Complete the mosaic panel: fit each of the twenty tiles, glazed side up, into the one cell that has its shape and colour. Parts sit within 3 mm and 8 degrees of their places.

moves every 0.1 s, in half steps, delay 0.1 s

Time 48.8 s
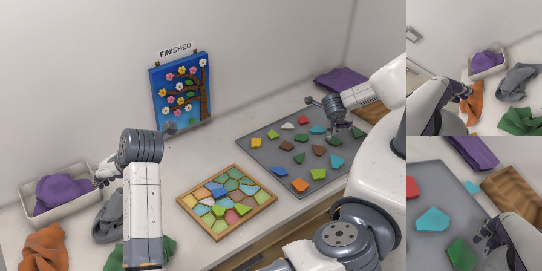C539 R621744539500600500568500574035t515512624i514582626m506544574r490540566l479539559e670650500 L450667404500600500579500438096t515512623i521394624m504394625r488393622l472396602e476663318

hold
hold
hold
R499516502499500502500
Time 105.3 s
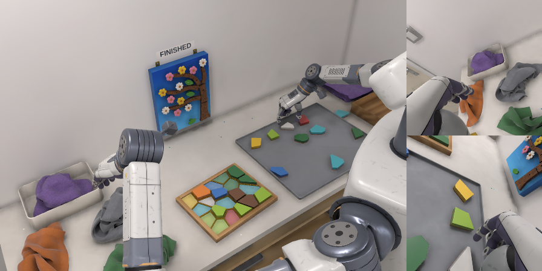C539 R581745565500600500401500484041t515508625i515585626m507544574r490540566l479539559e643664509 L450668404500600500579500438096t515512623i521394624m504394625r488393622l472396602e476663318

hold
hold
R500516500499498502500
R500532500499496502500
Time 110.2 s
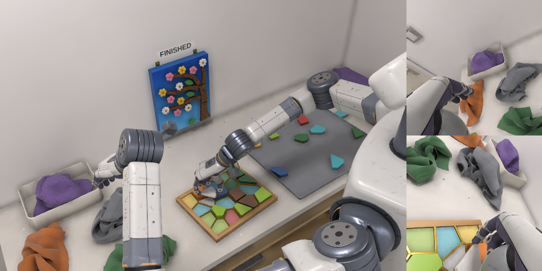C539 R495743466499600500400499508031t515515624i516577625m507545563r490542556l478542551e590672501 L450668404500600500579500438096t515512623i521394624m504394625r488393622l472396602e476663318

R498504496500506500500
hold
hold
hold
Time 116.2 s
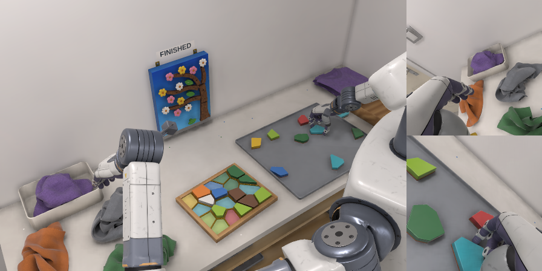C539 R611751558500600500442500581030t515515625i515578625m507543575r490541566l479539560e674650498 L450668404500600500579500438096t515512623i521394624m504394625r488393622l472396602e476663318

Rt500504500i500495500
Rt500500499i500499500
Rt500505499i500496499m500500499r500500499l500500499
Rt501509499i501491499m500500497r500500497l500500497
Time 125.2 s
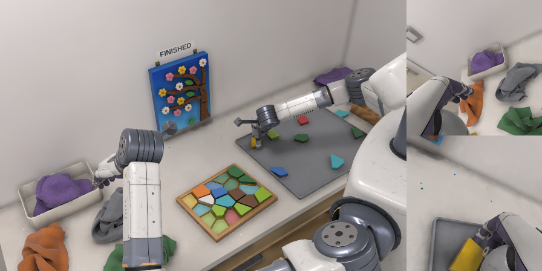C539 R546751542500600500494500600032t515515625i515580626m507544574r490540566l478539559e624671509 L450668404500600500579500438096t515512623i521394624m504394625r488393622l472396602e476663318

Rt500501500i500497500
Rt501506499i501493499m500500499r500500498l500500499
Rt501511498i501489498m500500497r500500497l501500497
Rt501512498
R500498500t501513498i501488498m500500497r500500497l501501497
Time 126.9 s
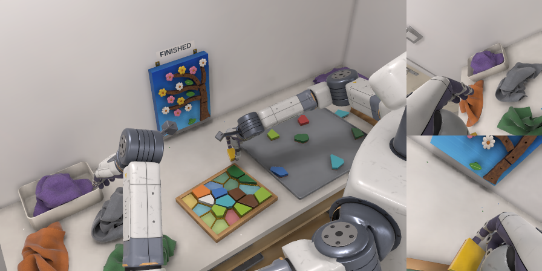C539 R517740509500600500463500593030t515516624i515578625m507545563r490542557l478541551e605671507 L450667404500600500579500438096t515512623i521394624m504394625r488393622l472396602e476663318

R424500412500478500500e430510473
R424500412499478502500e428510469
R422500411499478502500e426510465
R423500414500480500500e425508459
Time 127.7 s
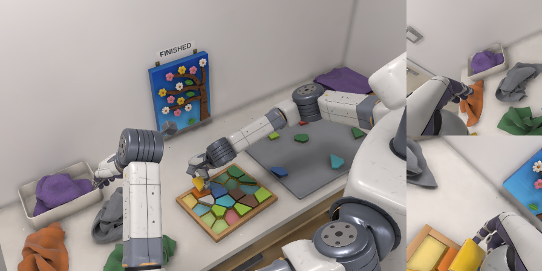C539 R486740474500600500437500577031t515516624i515578625m507545562r490542556l478542551e576674491 L450668404500600500579500438096t515512623i521394624m504394625r488393622l472396602e476663318

R460518454502480501500
R477520474502480501500
R492514491
hold
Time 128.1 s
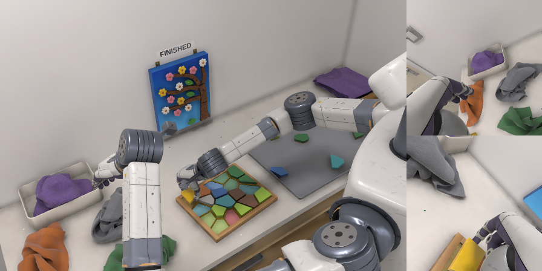C539 R480744468500600501428500569031t515516624i515578625m507545562r490542556l478542551e572676486 L450668404500600500579500438096t515512623i521394624m504394625r488393622l472396602e476663318

hold
hold
R500512503
R502522504497500500500e500506497
R503524502e500504497
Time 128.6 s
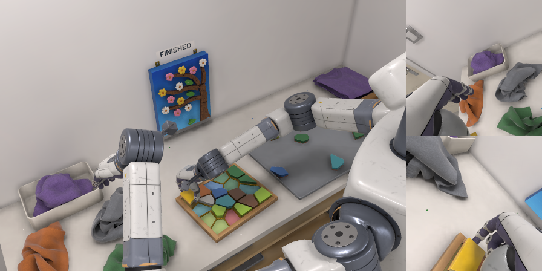C539 R480745468500600500428499569031t515516624i515578625m507545562r490542556l478542551e572677486 L450668404500600500579500438096t515512623i521394624m504394625r488393622l472396602e476663318

R502516501500500500500t501509499i501491499
Rt500503500i500497500
Rt500499500i500501500
R500500500t500497500i500503500
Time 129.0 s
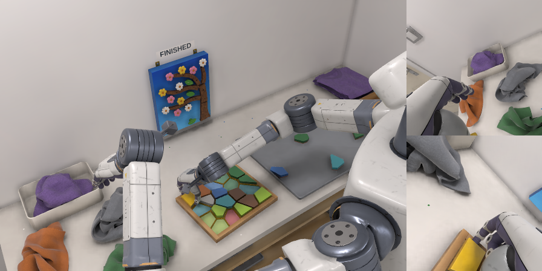C539 R481748468500600500428500569032t515515624i515578625m507545562r490542556l478542551e572678486 L450668404500600500579500438096t515512623i521394624m504394625r488393622l472396602e476663318

Rt500496500i500504500
hold
Rm500499503r500499502l500499502
Ri500501500m500499506r500499504l500499503
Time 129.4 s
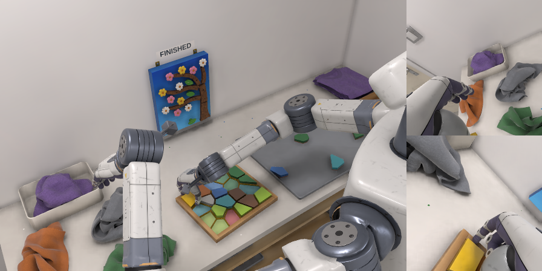C539 R481748468500600500428500569038t515511624i515582625m507545562r490542556l478542551e572678486 L450668404500600500579500438096t515512623i521394624m504394625r488393622l472396602e476663318

R500498500r501497505l501498506
R500488500m500500506r500499506l501499503
R503476502m500500505l501498503
R523464510500508500500m500499505r500501503l501499503
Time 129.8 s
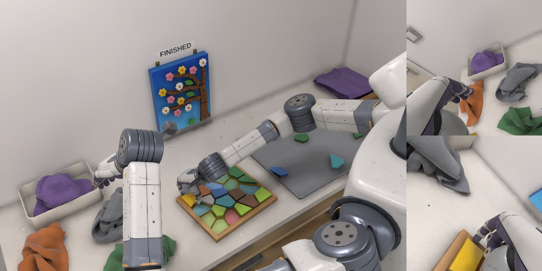C539 R481747468500600500428500569038t515511624i515583625m507544570r490540562l478540556e572677487 L450668404500600500579500438096t515512623i521394624m504394625r488393622l472396602e476663318

R548458517500518500500t500498500i500502500r500500502
R577468528500526500500r500500502l500500502
R595484534500528500500e561494548
R607496538498528499500l500500501e571496548
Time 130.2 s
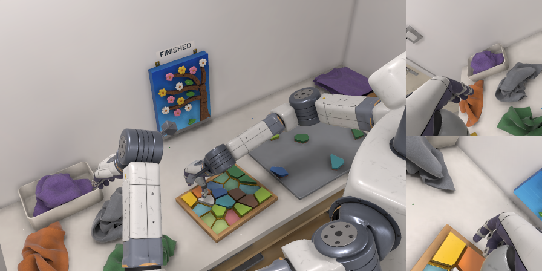C539 R492740472499600500437499578040t515509624i515584625m507543574r490540565l479539559e581675494 L450668404500600500579500438096t515512623i521394624m504394625r488393622l472396602e476663318

R609498539498528499500e575498544
R609502539498530499500e577502538
R607502538501530498500e575502534
R609502539501530498500e578500530
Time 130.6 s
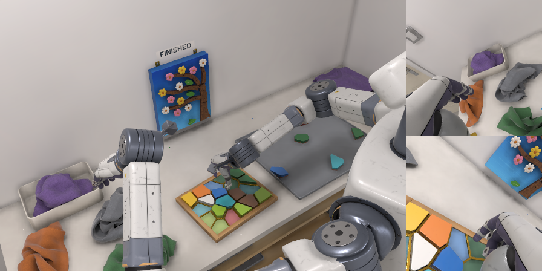C539 R513739480499600500454500589040t515509624i515585625m507543574r490540566l479539559e597675503 L450668404500600500579500438096t515512623i521394624m504394625r488393622l472396602e476663318

R607502538500528497500e581498526
R607502538498528499500e584494523
R609500539500530500500e586492519
R607500538501530498500e586490517
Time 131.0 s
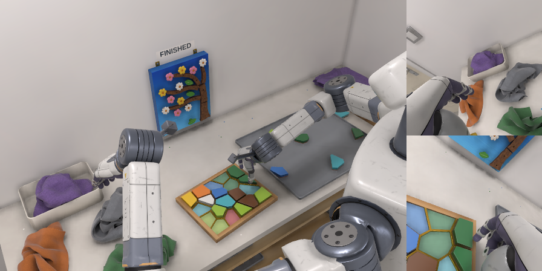C539 R535740488499600500473500596040t515509624i515585625m507543574r490540566l479539560e614674508 L450668404500600500579500438096t515512623i521394624m504394625r488393622l472396602e476663318

R606500540500530497500e585486511
R607502538498528499500e586480507
R607500538500528500500
R607500538500530500500
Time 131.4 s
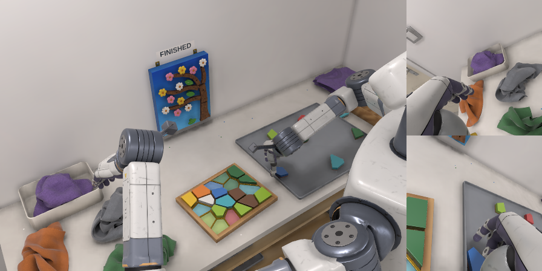C539 R557740496499600500493500600040t515509624i515585625m507543574r490540566l479539560e632670509 L450668404500600500579500438096t515512623i521394624m504394625r488393622l472396602e476663318

R607500538501530498500
R606500537500528497500
R607500538498528499500
R606500540500530500500
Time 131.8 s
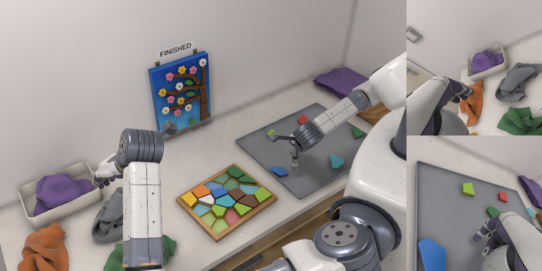C539 R579739503500600500514500599040t515509624i515585625m507543574r490540566l479539560e651664507 L450668404500600500579500438096t515512623i521394624m504394625r488393622l472396602e476663318

R606500540500530500500
R607500538500528500500
R609500539500528500500
R607500538501530498500
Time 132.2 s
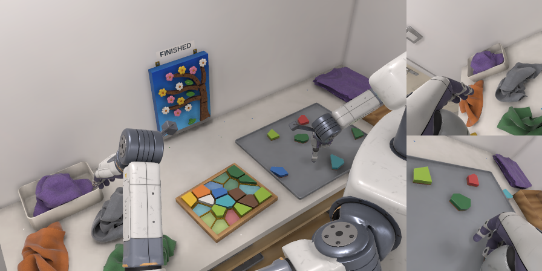C539 R601740511499600500533500594040t515509624i515585625m507543574r490540566l479539560e668654502 L450668404500600500579500438096t515512623i521394624m504394625r488393622l472396602e476663318

R607500538501530498500
R607500538500530500500
R609500539498530499500
R606500540500528500500e545460462
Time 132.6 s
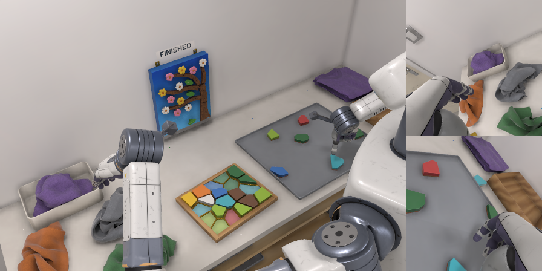C539 R622740519499600500552500585040t515509624i515585625m507543574r490540566l479539560e679644494 L450668404500600500579500438096t515512623i521394624m504394625r488393622l472396602e476663318

R607500538500528500500
R607500538500530500500
R606504537498530499500
R595512534501528498500
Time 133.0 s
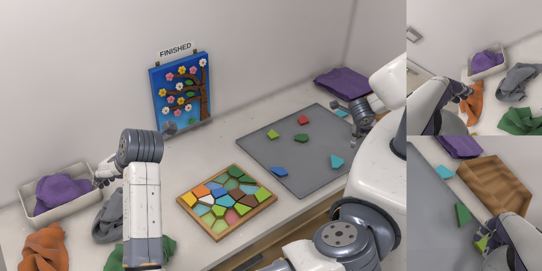C539 R644740527499600500569501573040t515509624i515585625m507543574r490540566l479539560e686637487 L450667404500600500579500438096t515512623i521394624m504394625r488393622l472396602e476663318

R581518530501528498500
R552522521500526500500
R527522511500522500500
R510514503500514500500
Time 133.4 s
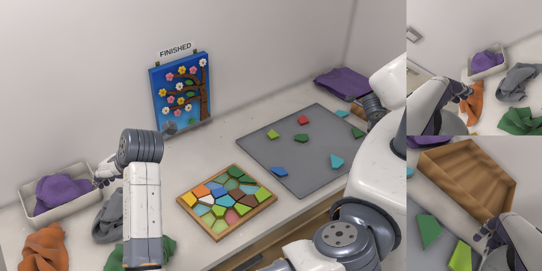C539 R658744532499600500581501558040t515509624i515585625m507543574r490540566l479539560e687636487 L450667404500600500579500438096t515512623i521394624m504394625r488393622l472396602e476663318

R503506500
hold
hold
hold
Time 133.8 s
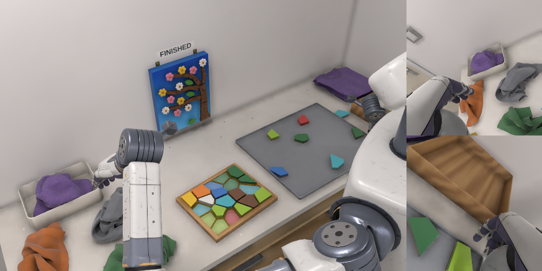C539 R659745532499600500584500555040t515509624i515585625m507543574r490540566l479539560e686637487 L450668404500600500579500438096t515512623i521394624m504394625r488393622l472396602e476663318

R502508501494500508500
R502516501488500516500
R503518502490500513500
R500516500
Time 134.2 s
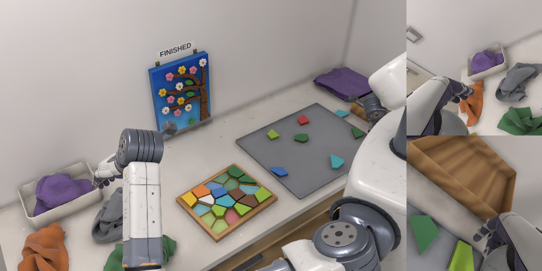C539 R659747532493600495583509555040t515509624i515585625m507543574r490540566l479539560e687636487 L450668404500600500579500438096t515512623i521394624m504394625r488393622l472396602e476663318

R497512498
R494506495
R486502492
R481500488
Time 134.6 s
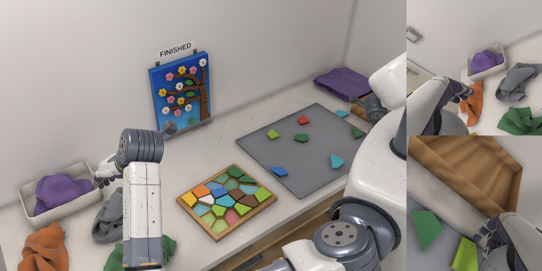C539 R659749532492600494583510554040t515509624i515585625m507543574r490540566l479539560e686637488 L450668404500600500579500438096t515512623i521394624m504394625r488393622l472396602e476663318

R477500487
R478502486
R483502489
R489500494
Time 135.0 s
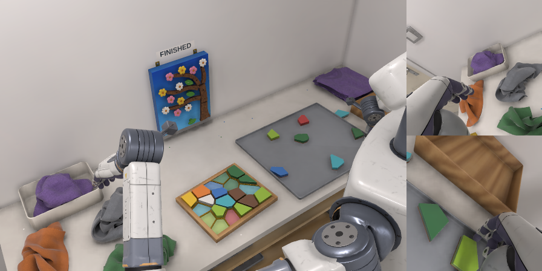C539 R654749529492600494583510555041t515509624i515585625m507543574r490540566l479539560e685638489 L450668404500600500579500438096t515512623i521394624m504394625r488393622l472396602e476663318

R497492498
R500486500
R503482502505500494500
R502482504511500486500
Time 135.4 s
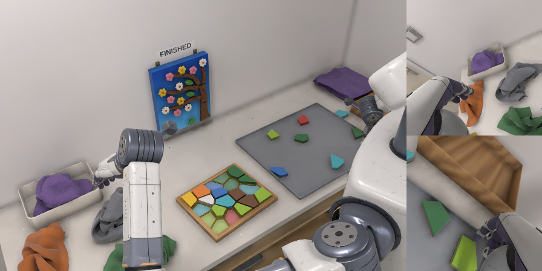C539 R654747529493600495583509554040t515509624i515585625m507543574r490540566l479539560e685638488 L450667404500600500579500438096t515512623i521394624m504394625r488393622l472396602e476663318

R500488503508500486500
R500492500505500491500
hold
hold
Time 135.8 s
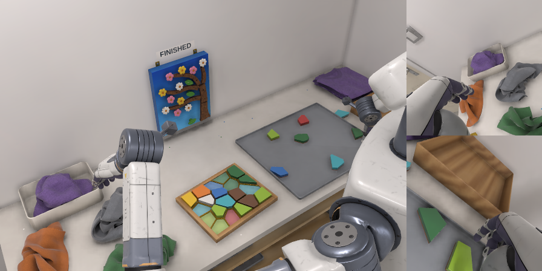C539 R654745529501600500584500555040t515509624i515585625m507543574r490540566l479539560e685638489 L450668404500600500579500438096t515512623i521394624m504394625r488393622l472396602e476663318

hold
R502518501500504500500
R500534503502506501500
R500536503
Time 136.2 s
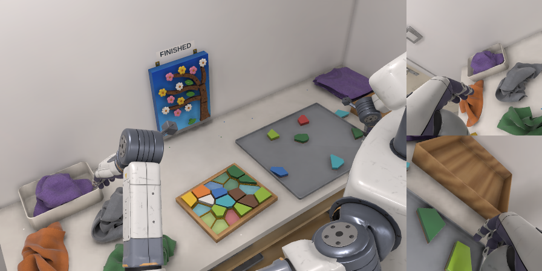C539 R654747529501600500585500553040t515509624i515585625m507543574r490540566l479539560e683640491 L450667404500600500579500438096t515512623i521394624m504394625r488393622l472396602e476663318

R500524503
R500514500
R501506498
hold
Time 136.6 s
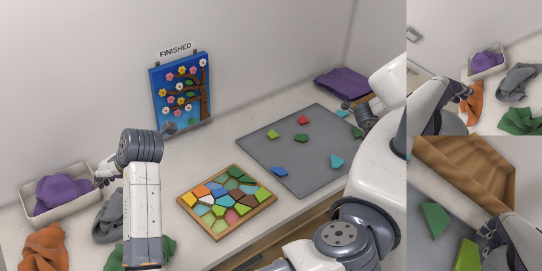C539 R654752530500600501585500552040t515509624i515585625m507543574r490540566l479539560e682642492 L450668404500600500579500438096t515512623i521394624m504394625r488393622l472396602e476663318

Rt500505500i500495500
hold
Rt500505500i500495500
Rt500504500i500495500
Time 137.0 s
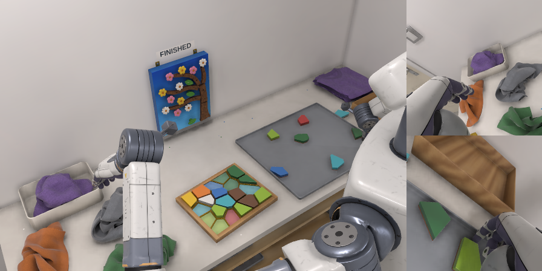C539 R654752530500600501585500553034t515513624i515581625m507543574r490540566l479539560e682642492 L450668404500600500579500438096t515512623i521394624m504394625r488393622l472396602e476663318

Ri500495500
Rt500499500i500499500
Rt500504500i500495500r500500499l500500499
Rt501510499i501491499m500500497r500500497l500500497
R500498500t501512499i501489499l501500497
R500488500m500500497r500500497
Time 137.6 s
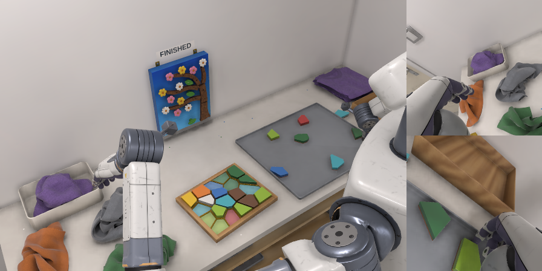C539 R654752530500600501585500553031t515514624i515577626m507543572r490540564l478539558e682642492 L450668404500600500579500438096t515512623i521394624m504394625r488393622l472396602e476663318

R498474499t500513498i501488498m500500497r500500497l501501498
R486456492500492500500m500500497l501501498
R471446482500482500500m500500497r500500497l500500498
R454454471500470500500m500500497r500500497l500500498e516486482
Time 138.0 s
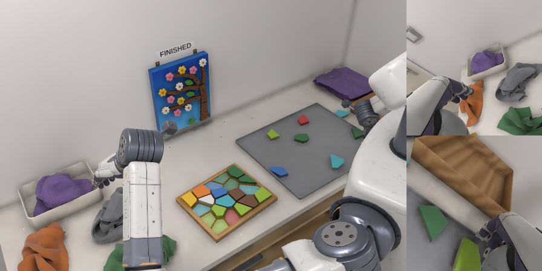C539 R652745528500600501583500556031t515515624i515577625m507543568r490540561l479540555e685638489 L450668404500600500579500438096t515512623i521394624m504394625r488393622l472396602e476663318

R442470464499464502500e507498491
R434486461499460502500m500500497r500501497l500501498
R432494460500460500500
R431498459500458500500
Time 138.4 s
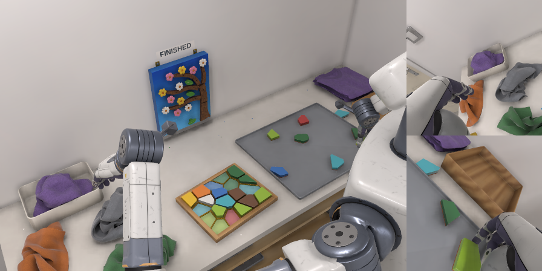C539 R641740521500600500567500575031t515515624i515577625m507544565r490541558l479540553e685638489 L450667404500600500579500438096t515512623i521394624m504394625r488393622l472396602e476663318

R432500460500460500500m500501498r500501499l500501499
R432500460500460500500
R432500460500460500500
R432500460499460502500m500501500r499501499
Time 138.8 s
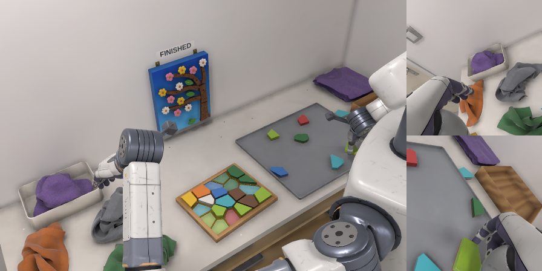C539 R627739513500600501543500590031t515515624i515577625m507544563r490542556l478541551e681642492 L450668404500600500579500438096t515512623i521394624m504394625r488393622l472396602e476663318

R432502460499460502500
R434500458500460500500
R434500458500460500500
R431500459500460500500
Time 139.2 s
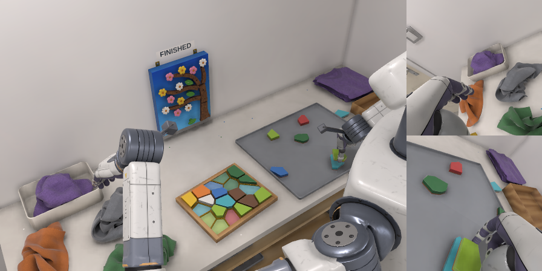C539 R613740505500600500516500599031t515515624i515577625m507545563r490542556l478541551e677647496 L450667404500600500579500438096t515512623i521394624m504394625r488393622l472396602e476663318

R432500460500460500500
R432500460499460502500
R432500460499460502500
R431500459500460500500
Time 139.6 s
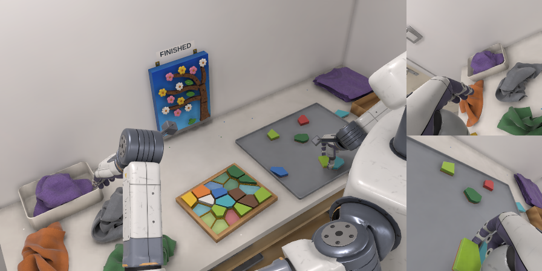C539 R599740497500600500488500599031t515515624i515577625m507545563r490542556l478541551e670654500 L450668404500600500579500438096t515512623i521394624m504394625r488393622l472396602e476663318

R434500458500460500500
R431500459500460500500e460530519
R432500460499460502500e454524517
R431500459499460502500
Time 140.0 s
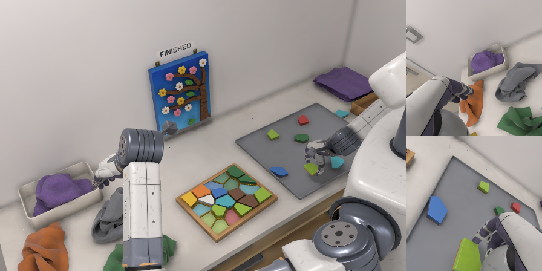C539 R586740488500600500460500592031t515515624i515577625m507545563r490542556l478541551e662660504 L450668404500600500579500438096t515512623i521394624m504394625r488393622l472396602e476663318

R432500460500460500500
R435500459500460500500
R432500460499460502500
R432500460499460502500
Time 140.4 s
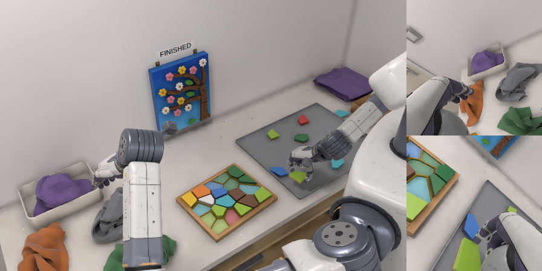C539 R572740480500600500436500577031t515515624i515577625m507545563r490542556l478541551e652666506 L450668404500600500579500438096t515512623i521394624m504394625r488393622l472396602e476663318

R431498459500460500500
R432498457500460500500
R432500460500460500500e441512510
R434500461499460502500e440504509
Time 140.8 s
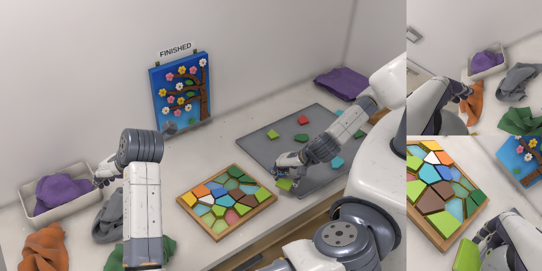C539 R558740471500600500417500556031t515515624i515577625m507545563r490542556l478541551e641670508 L450668404500600500579500438096t515512623i521394624m504394625r488393622l472396602e476663318

R434500461499460502500
R432498460499460502500
R432500457500460500500t502512499r500501500
R432500460500460500500
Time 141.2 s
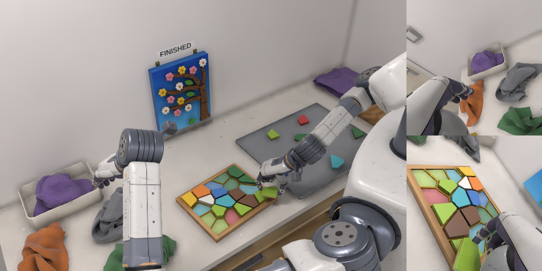C539 R544740463500600499405500531031t515515624i515577625m507545563r490542556l478541551e628671509 L450667404500600500579500438096t515512623i521394624m504394625r488393622l472396602e476663318

R432500460500460500500
R432498460499460502500e430490499
R434498458499460502500e427486496
R432498460499460502500e425484492
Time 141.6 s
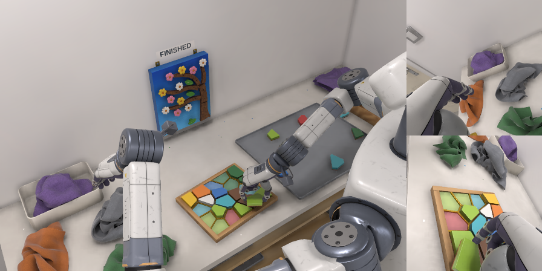C539 R531740455500600500400500502032t516515624i515577625m507545563r490543556l478541551e613670509 L450668404500600500579500438096t515512623i521394624m504394625r488393622l472396602e476663318

R432500460500460500500e423482488
R432500460500460500500t500513498e421480484
R432502460499460502500e421474481
R434508461499460502500
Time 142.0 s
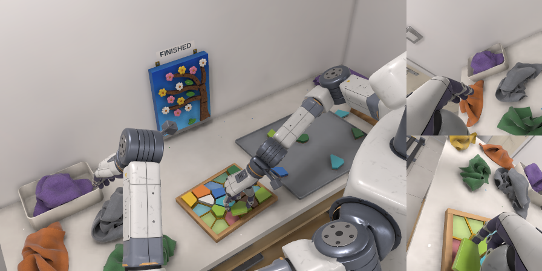C539 R517740447501600500403501474031t516515624i515577625m507545563r490543556l478541551e597666506 L450668404500600500579500438096t515512623i521394624m504394625r488393622l472396602e476663318

R438512462500462500500
R454516471500468500500
R471518482500474503500
R489512494500484503500
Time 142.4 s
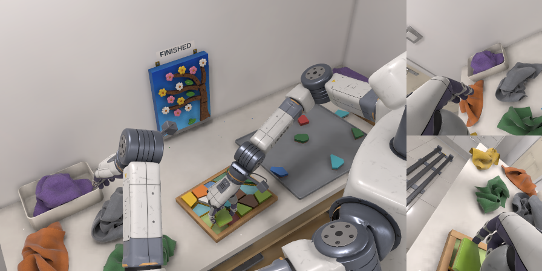C539 R506743440501600500413500451031t516515624i515577625m507545563r490543556l478541551e584661501 L450668404500600500579500438096t515512623i521394624m504394625r488393622l472396602e476663318

R498504499
R502500501500500500500
hold
R500500500
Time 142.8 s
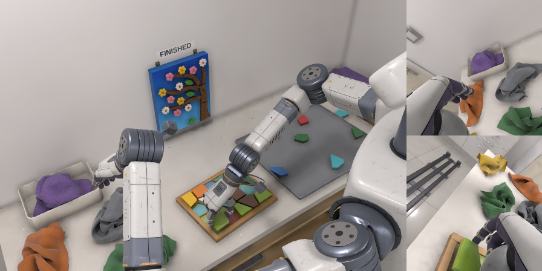C539 R505744439500600500415500447031t516515624i515577625m507545563r490543556l478541551e583661500 L450667404500600500579500438096t515512623i521394624m504394625r488393622l472396602e476663318

R499506502
R499518502
R498524499501498498500
R498522499
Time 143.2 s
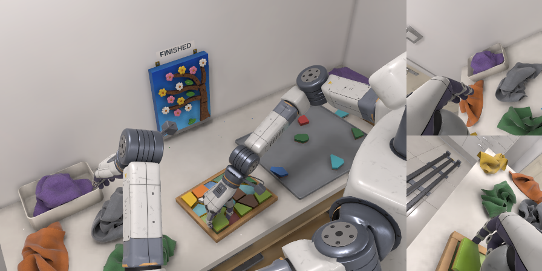C539 R505747439500600500415500447031t516515624i515577625m507545563r490543556l478541551e583663500 L450668404500600500579500438096t515512623i521394624m504394625r488393622l472396602e476663318

R497512500t500506499i501494499
Rt499500500i500499500
Rt500498500i500502500
Rt500496500i500504500
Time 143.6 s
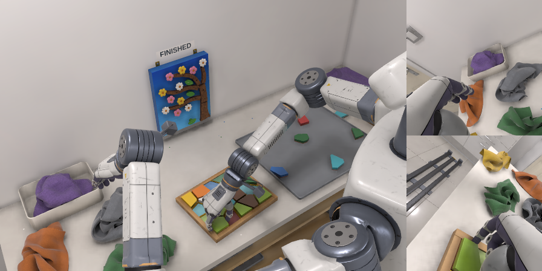C539 R504748440500600500415500447034t515513624i515579625m507545563r490543556l478541551e582664499 L450668404500600500579500438096t515512623i521394624m504394625r488393622l472396602e476663318

Rt501496500i500505500
Rt500497500m500500501r500500501l500500501
Rm500499505r500498503
Rm500500506r500497504l501498505
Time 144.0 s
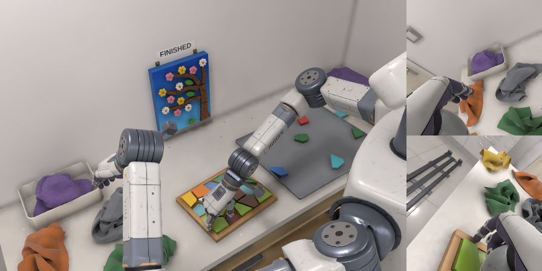C539 R504748439500600500415500447039t516510624i515583625m507545564r490542557l478542552e582664499 L450668404500600500579500438096t515512623i521394624m504394625r488393622l472396602e476663318

R502494501m500500506r500497504l500499503
R500482500m500500506r500499506l501497504
R510468510500506500500l501498503
R525458530500514500500m499499503l501499503
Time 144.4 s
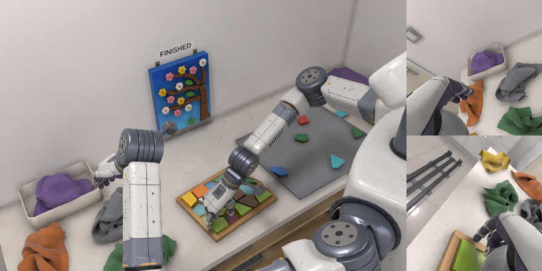C539 R505745440500600500415500448040t516509624i515584625m507544572r490540564l479538557e583662500 L450668404500600500579500438096t515512623i521394624m504394625r488393622l472396602e476663318

R547464557500522500500t499501500m499499502r500500502l500501503e570482540
R562478576498530499500l500501501e591488543
R572492589498536499500m500500501r500500501l500500501e606498540
R575498592500538500500e614504533
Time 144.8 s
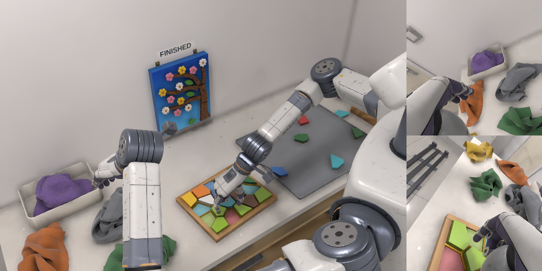C539 R516740454500600500406500465038t515510624i515584625m506543574r490540566l479539559e600660508 L450668404500600500579500438096t515512623i521394624m504394625r488393622l472396602e476663318

R577500590500538500500e616506524
R574500591500538500500e612502516
R574500591500536500500e605494509
R574500591501536498500
